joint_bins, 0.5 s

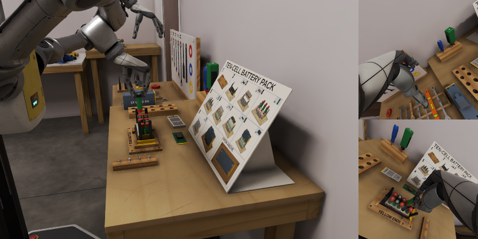R joints 118 61 -93 130 -103 72 -83, 472 -91 179, 1 1 -100, 100 1 1, 5, tips 16 36 134, 18 64 135, 7 49 68, -11 47 60. L joints 58 78 -13 123 82 -103 51, 559 367 327, 0 0 -100, -100 0 0, 104, tips 9 10 133, 25 -112 135, 6 -113 135, -11 -113 131. Torso joints 639. Base. Camera 419 -1038 448, 18 91 -36, 98 -21 -2

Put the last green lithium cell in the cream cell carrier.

107 116 120 139 95 129 155 0 128 121 131 127 134 131 128 128 128 128 128 128 128 128 128 129 128 128 129 255 128 128 128 128 128 128 128 128 128 128 128 128 128 128 128 128
